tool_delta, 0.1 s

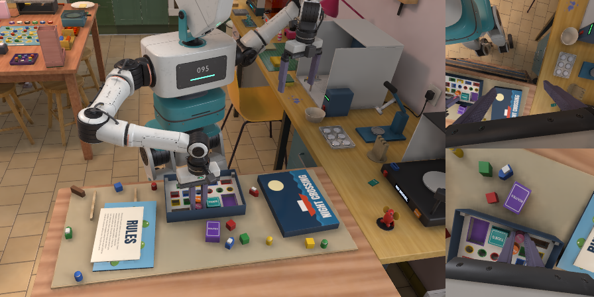R -41 886 829, 0 100 0, -94 0 -34, 24. L 295 595 1171, 0 100 0, 86 0 51, 128. Base. Camera 931, 3 61 79, 100 -5 0

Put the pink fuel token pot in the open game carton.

R500500504500500500496 L500500500 B500500500
